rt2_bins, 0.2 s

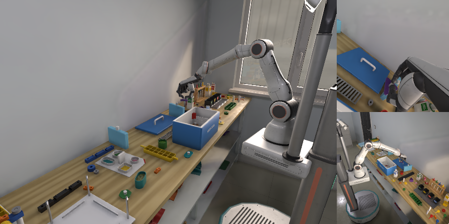R 766 2 200, 7 3 -100, 95 29 8, 0, tips 25 52 154, 26 80 157, 9 64 90, -14 61 80, -31 59 73. Base. Camera -238 1198 666, 66 -67 -35, -71 -71 2

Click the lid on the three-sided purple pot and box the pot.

0 128 128 128 128 128 128 255 129 128 129 128 128 128 128 128 128 128 128 128 128 128 127 137 111 128
